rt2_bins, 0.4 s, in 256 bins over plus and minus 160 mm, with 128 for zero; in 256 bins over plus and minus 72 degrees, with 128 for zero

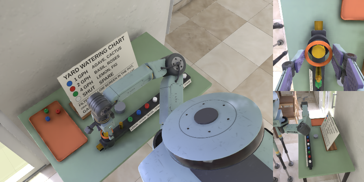R 484 122 130, 0 0 -100, 100 0 0, 56. Base. Camera 71 308 1160, 40 -35 -85, -66 -75 0

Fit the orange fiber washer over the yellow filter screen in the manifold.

0 128 129 118 128 128 128 145 128 128 128
